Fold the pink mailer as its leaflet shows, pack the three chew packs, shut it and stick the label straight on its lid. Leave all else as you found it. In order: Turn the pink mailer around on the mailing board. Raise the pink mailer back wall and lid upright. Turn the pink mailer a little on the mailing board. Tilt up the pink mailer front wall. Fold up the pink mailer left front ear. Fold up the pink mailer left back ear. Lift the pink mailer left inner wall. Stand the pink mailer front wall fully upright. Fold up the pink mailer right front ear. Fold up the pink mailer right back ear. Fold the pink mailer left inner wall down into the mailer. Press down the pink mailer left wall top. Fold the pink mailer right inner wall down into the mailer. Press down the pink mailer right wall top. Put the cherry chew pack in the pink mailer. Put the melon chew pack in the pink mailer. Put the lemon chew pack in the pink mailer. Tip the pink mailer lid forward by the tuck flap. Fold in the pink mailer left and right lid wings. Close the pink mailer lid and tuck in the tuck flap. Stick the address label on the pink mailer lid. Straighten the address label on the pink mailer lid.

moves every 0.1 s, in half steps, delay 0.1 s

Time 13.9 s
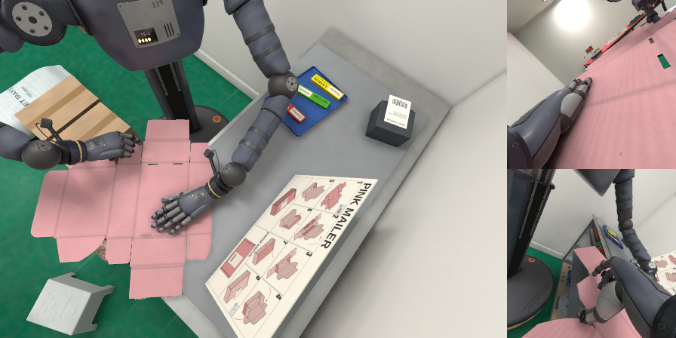C570 R408689327522597514581474552047t515504623i514589624m506544575r490541566l479539559e315615328 L456706283464590476576543549030t556396575i527356595m504346601r483355597l460377585e530659372

Rt499498500 Li499501502
Rt499498500
Rt498499500 Lr498502502
R496502496t497499499 Li499502502
R481502482
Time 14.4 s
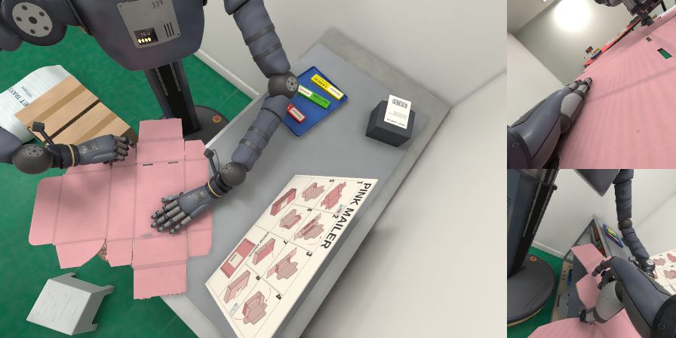C570 R406690325522597514581474552045t514506623i514589624m506544575r490541566l479539559e314612329 L456706283464590476576544549030t555396575i527356596m504346602r483355597l460377585e530659372

R465502464 Lr498502503
R456502453t499497500 Lm502504505
R456502451t499498500 Lr498502502
R459502448501504499500 Li500502502r499502502
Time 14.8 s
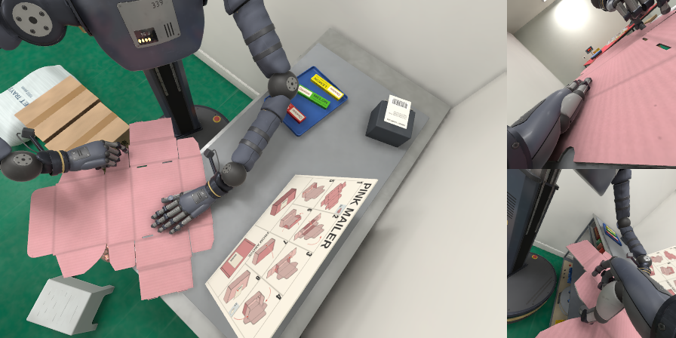C570 R398690317522597514581474552043t513508622i514589624m506544575r490541566l479539559e313609330 L456706283464590476575544549030t555396575i526356596m504346602r482355598l460377585e530659372

R462502445501510499500t499497500
R465502443500512500500 Lm502504504
R470502441500512500500t499496500
R474502440500512500500t499495500 Lm501504504
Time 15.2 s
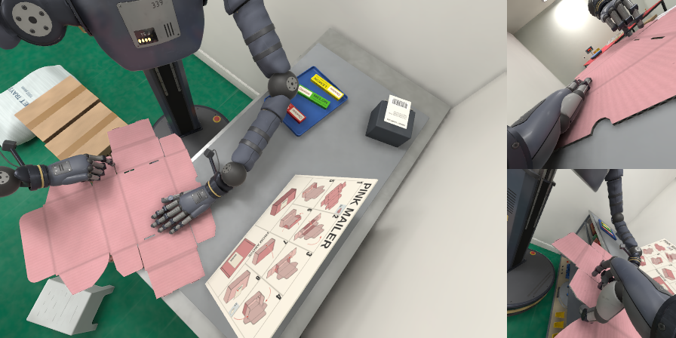C570 R392690307523596513584474547042t513509622i514589624m506544575r490541566l479539559e313608330 L456706283464590476575544549030t555396575i527356596m505346602r482355598l460377585e530659372

R475502439500514500500
R478502436500514500500 Li499502503
R480502435500514500500 Lm500504505
R483502435500512500500 Lr499501501
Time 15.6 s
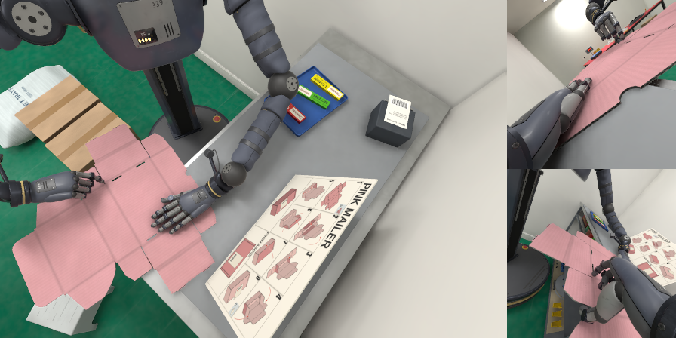C570 R386690293525596510589473538043t513508622i514589624m506544575r490541566l479539559e314611329 L456706283464590476575544549030t555396575i527356596m505346602r482355598l460377585e530659372

R486502435501512501500t499496499 Li499501502
R490502434500514500500 Li499502502m500503503
R493502434500514500500 L503510500503502497500i499503503
R496502435499514501500t499498500 L501510501i500502502
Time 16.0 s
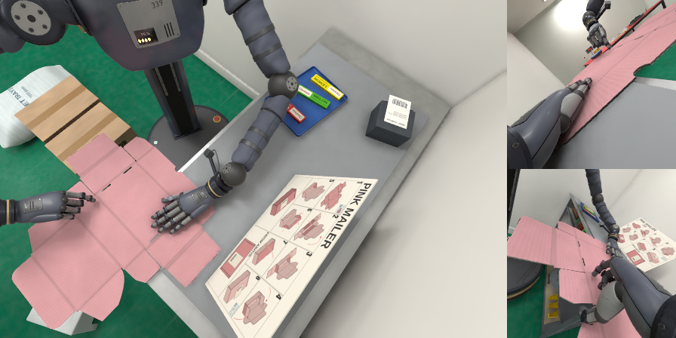C570 R383690279525596508592473528045t514506622i514589624m506544575r490541566l479539559e316617326 L456706283464590476575544549030t555396575i526356597m504346602r481355597l460377585e530659372

R500500433499512501500t498500500 L501510501m501504504
R507502432500512500500 L505510503t500500499m502504504r501501501
R515500433500514500500e527530471 L511510504504498496500i500501501
R525500435499514501500t497499499 L518510508504494496500i500501500
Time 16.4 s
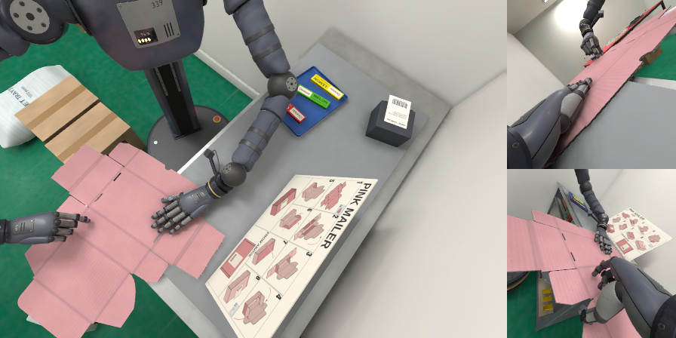C570 R384690265526596506594473519043t515508622i514589624m506544575r490541566l479539559e321624320 L456706283463590476575544549029t555396575i527357598m503347602r481356598l460377585e531659373

R535500437499512501500 L523510511503492497500t501500500i500501500m503504504e523486511
R542502439500512500500t497499499 L525512513503490497500i499501500
R545502439500514500500t498499500 L523510514502488496500i499501499m503504504r501501501
R546502440499514501500t498500500 L523510514502488496500i499501499m503504504
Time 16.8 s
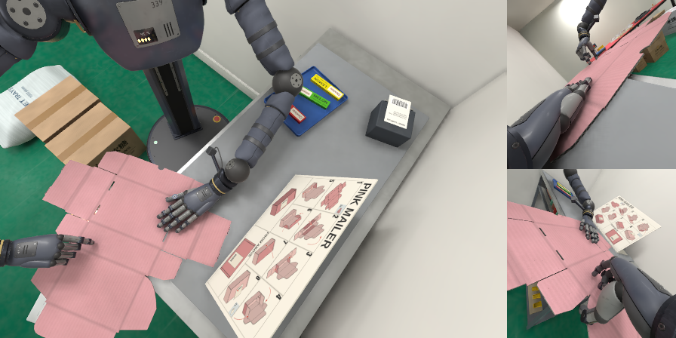C570 R391690252526596504596474510043t514509621i514589624m506544575r490541566l479539559e329631313 L460706285465590473571544554029t556396574i527357597m504347602r482355598l460377585e536656376

R549500441499514501500 L525510513503488497500i499501498m503504505
R553500442499514499500t498500500 L525510513503488497500i499503500r500501502
R556500443499512499500 L523508514503488497500i499501499r499501502
R560500444497512500500 L525508513503488497500m501505505
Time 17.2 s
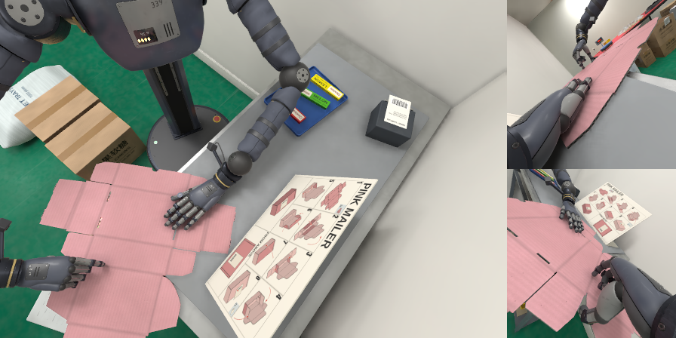C570 R401690239526597501597474500045t515507621i514589624m506544575r490541566l479539559e340635306 L464706287468590470566544561029t556396574i526357595m506346601r483354597l460377585e541653378

R563500450499512501500e555504465 L523508514504488499500r499501501
R543498470 Li501500501m500505505r499502502e514486504
R523496490499502499500 L509508508m500506506r500502502
Rt498506500 Li501501502m500506506
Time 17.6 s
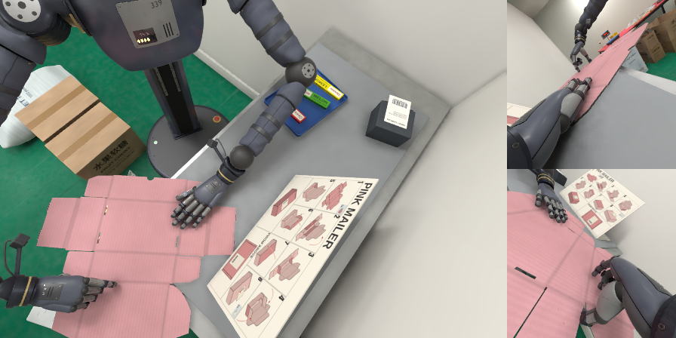C570 R409690231525597499597475493049t514503622i514589624m506544575r490541566l479539559e347636302 L467706288470590469562543565030t556396574i526356594m505346601r482354597l460377585e543651379

hold
Rt498507500 L507508505501500499500i501501502m500506507r501502503
R497496500t497508499 Li501501502
R482496497 L504508504m500507508r501502502
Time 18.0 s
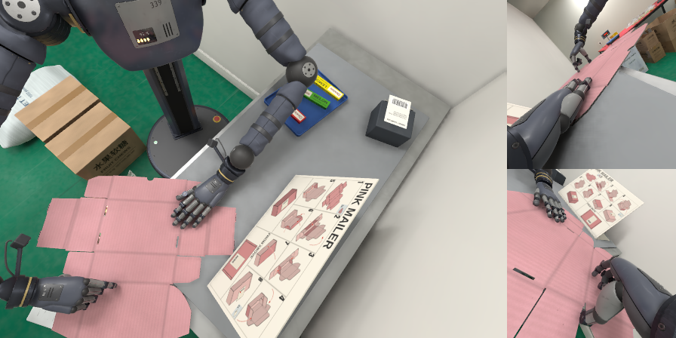C570 R409690231525597498596475493049t514503623i514589624m506544575r490541566l479539559e347636302 L467706289471590468562543565030t556396574i526356595m505346601r482354597l460377585e543651379

R475494496 Li501502503m499506507r501505505
R469490495t496504500 L500504503r501504504
R471478494t496501500 L480482504504502496500r500502502
R475472496t499497501i500497495 L453460501506504495500i500502503r500501501
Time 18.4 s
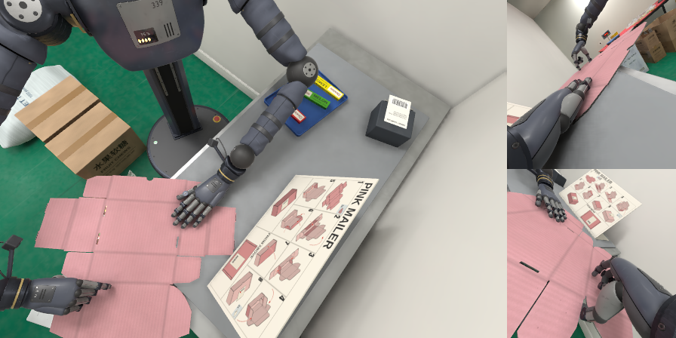C570 R404689229526597498596474493041t514511622i514589624m506544575r490541566l479539559e346635302 L467705289471590469562543565029t556396574i527357597m505347603r482356599l460377585e543651379

R485480498500502500500t502494501i501488483 L421462498504504496500i500500501m500505505r500499499
R490496501500506500500t503503501i501489497m500500499r500500499 L404480497504502496500i500499499m500498497r500498498
R496504501500506500500t502498498i500502500r500499500 L411500499504502496500m500496495
R496506498500506500500t502504492i501499494 L434508497m501495494
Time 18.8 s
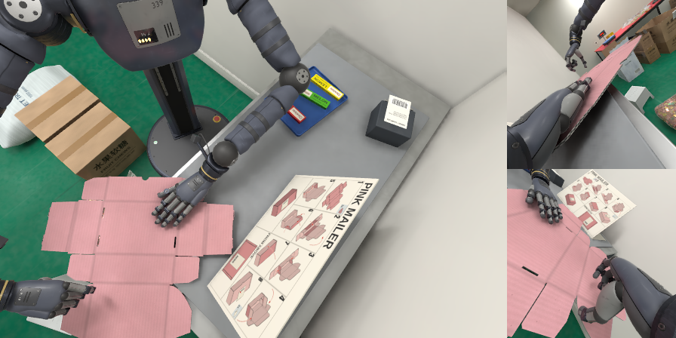C570 R401685229526597497596474490037t514509623i515579616m506544574r490540566l479539559e343634303 L450700289473592473565538565027t556396574i527357598m504351607r482356598l460377585e533656373

R499504499500506500500t501507484i500501492 L467518499
R500504500500508500500t500506487i500498492 L491526502500500500500
R500504500500508500500t499502493i500499497r500501500 L504530502
R499506499500506500500t499500501i500496499 L503530500i499500500m500501501
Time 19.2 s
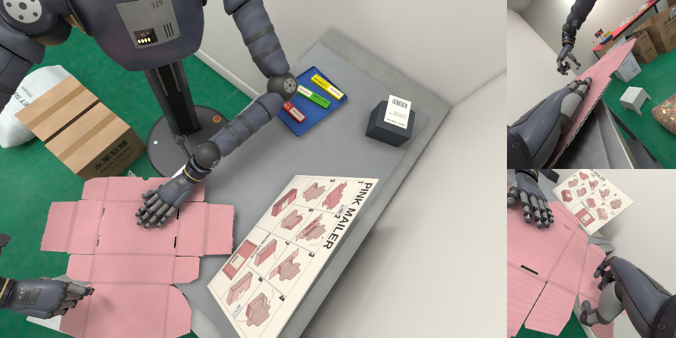C570 R401686229526597496595474485031t516516609i516579609m506544574r490540566l479539559e341634305 L444704289474593474566537565029t556396574i527357597m505347602r482355598l460377585e529660372

R499506499500506500500t501510499i502489496m500500498r500501498l500501498 L500532500m499501502
R497506497500506500500t501504498i501497499m500500501r500500499l500501500 L501536501m499501502r500501501
R497504497500504500500t501499497i500503500m500500501r500499500l500500501 L501532501
Rr500500501 Lm500504505l500501501
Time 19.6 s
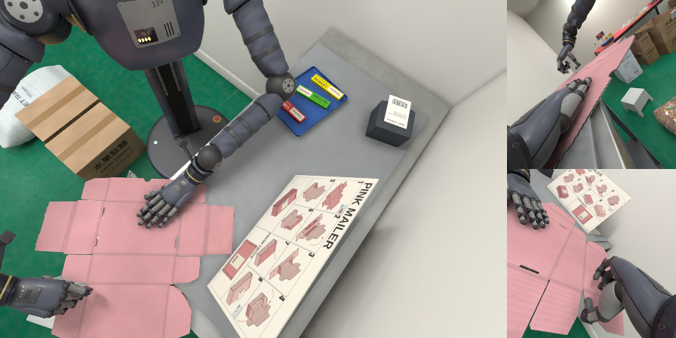C570 R400687229526597495595474481022t516521608i517572606m506544574r490540565l479539558e341634305 L444707288471591471565541564031t555395573i527354593m504343598r482352594l460376584e529661373

Lr500504504
Lt501502502i500504505m500505506r500504505l500502502
Lt501502503r500505505
Li500505506m500506507r500504505l500502503
R499502496 Li500506507m500506507r501505506
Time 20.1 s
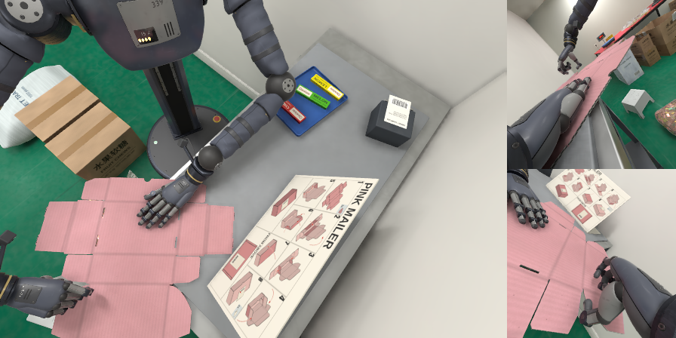C570 R400687229526597495595474481029t516516607i516577608m506544574r490540566l479539560e340634305 L444707288470591470565542564031t555395573i527354594m504344599r482353595l460376584e529661373

R499504493 Lm500507508r501504505l500502503
Lt502502503i500506507m500507508r501506506l500501501
Li500506507m500507508r501506506l500501501
Lt502502502i500506507m500508508r501506506l500501501
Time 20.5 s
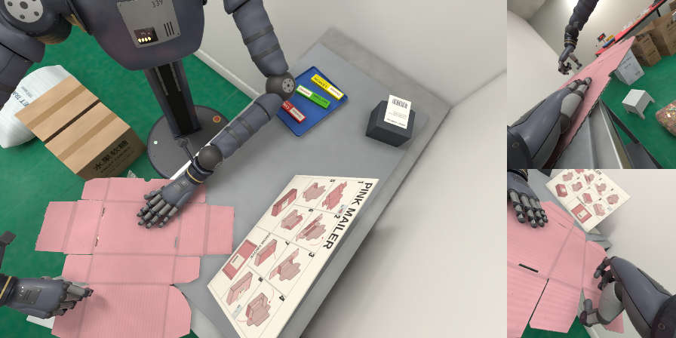C570 R400687228526597495595474481029t516516607i516577607m506544574r490540566l479539560e341634305 L443706288470590470564543564031t556396574i527355595m504345600r482354596l460377586e529661373

Lt500502502i500506507r501505506l500501501
Lt502502502i500506507m500507508l500501500
Re503512503 Lt501502501m500507508
Re505524506 Li500505505r501505506
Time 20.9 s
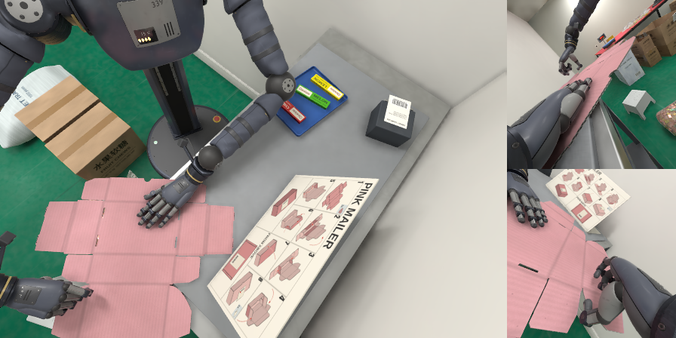C570 R400687228526596494595474481029t516516607i516577607m506544574r490540566l479539560e341635305 L443706288470590469564543563030t555396575i527356597m504346601r482355597l460378587e529661373

Re509530508 Ll500500499
Re511530506 Lt502501501m500508508l500500498
Re514530507 Li499506506l499499497
Re514530507 L504532504l499498496
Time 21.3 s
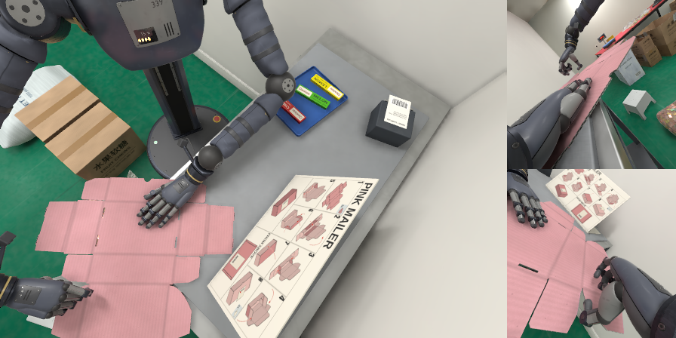C570 R400687228526596495595474481029t516516607i516577608m506544574r490540566l479539560e343642307 L443706288470590469564543563030t556397575i527356596m504346601r482355597l460378587e529661374

Re515528505 Ll499498495
Re518530505 Lt501500501r501505505l499497494
Re520528504 Li500506507l499497494
Lm500508509l499496493
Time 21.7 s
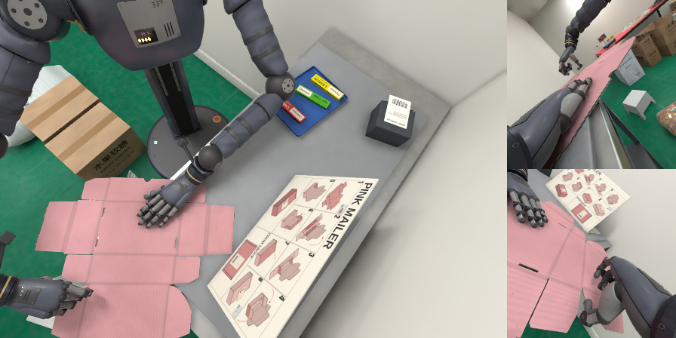C570 R400687228526596495595474481029t516516607i516577607m506544574r490540566l479539560e347648308 L443706288470590469564543563030t556396574i527356596m504346601r482355597l460376584e529661374

Lt502501501l500498497
Li500507508m500509510r501506506l500499499
Lm500509509
Lt503502501i500507507r501506507
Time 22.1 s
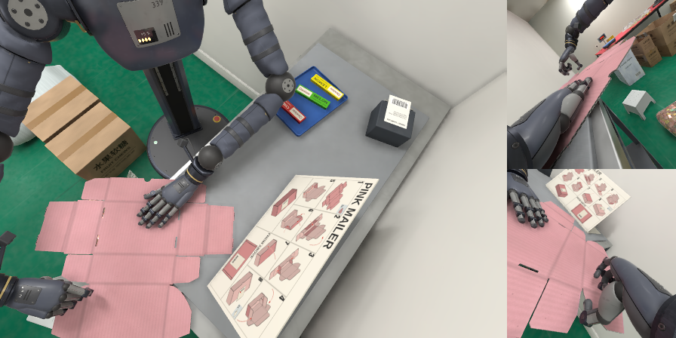C570 R400687228526596495595474481029t516516607i516577608m506544574r490540566l479539560e348648308 L443706288469590469564543563030t556396574i527356596m504346601r482355597l460375583e529661374

R500506497 Lt501501501
R499514493 Li500507507m500509510
R498524491501498501500 Lt500501501
R499528490 Li500507508m500510510
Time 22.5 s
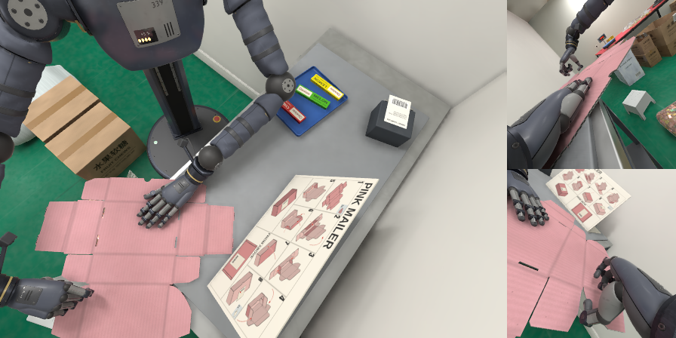C570 R400690227525597495595474482029t516516607i516577608m506544574r490540566l479539560e349648307 L443706288469590469564543563030t556396574i527356596m504346601r482355597l459375583e529661374

R503528492500496500500 Lm500509509
R510518496 Lt500501501i500508508
R517508501 Lt500500501i500507507m500510510
R520502504 Lr501506506
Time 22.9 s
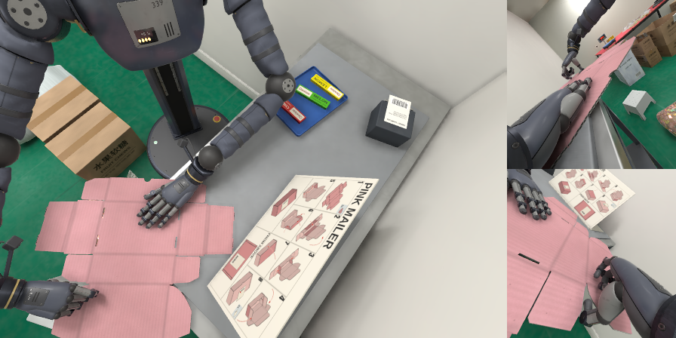C570 R402693227525597495595474483029t516516607i516577608m506544574r490540566l479539560e352649306 L443706288469590469564544563030t555396574i527356596m504346601r482355597l459375583e529661374

R521502503 Li500508507
R521502503 Lt500501501
R521502503 Lt501501501i500508508r502506506
R515492502493500498500t501501500 Lt500501501i500507507
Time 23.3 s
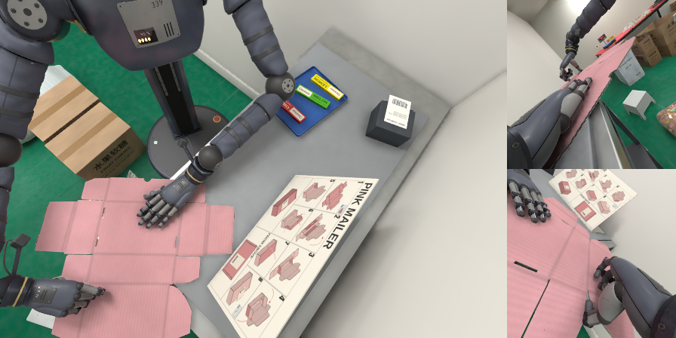C570 R405693228525597495595474483030t514515607i516577608m506544574r490540566l479539560e352650307 L443706288469590469564544563030t556396575i527357596m504346602r482355597l459375583e529661374

R511484504485498498500 Li500506507
R512476508479494497500t503502499 Li500507508m500510510
R512476511473490497500t504503499
R512476511469488495500 Lt499500500
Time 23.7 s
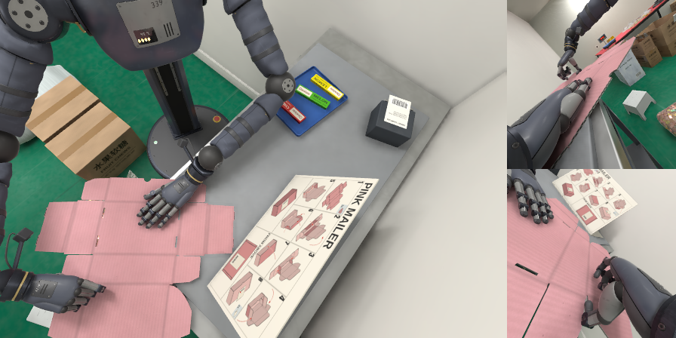C570 R406689229527595482595471492031t514515608i516577608m506544574r490540566l479539560e347652311 L443706288469590469564544563030t556397575i527356597m504346602r482355597l459375583e529661374

R512476513469488495500t504503498
R510474518468492497500 Lt501500500
R510474520466496498500t504504497 Lt503501500
R510472526465498499500 Lt502501501
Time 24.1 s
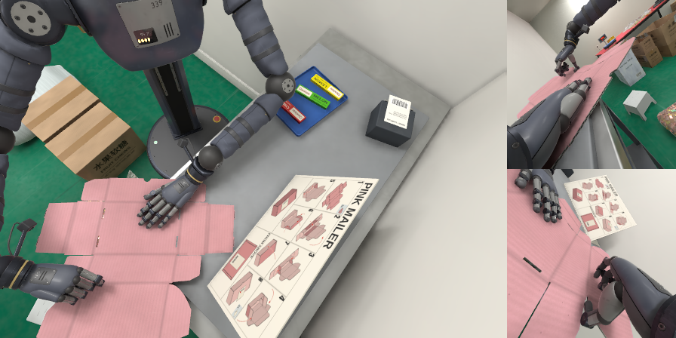C570 R407683231530587461595469505031t514515608i516577608m506544574r490540566l479539560e340654317 L443706288469590468564544563030t556396574i527357597m504347602r482355597l459375583e529662374

R510474529462498499500t505505496 Lt500500501
R509476532462498499500 Lt499500501
R509480535462500499500t506505496
R511484536462500499500 Lt500500501
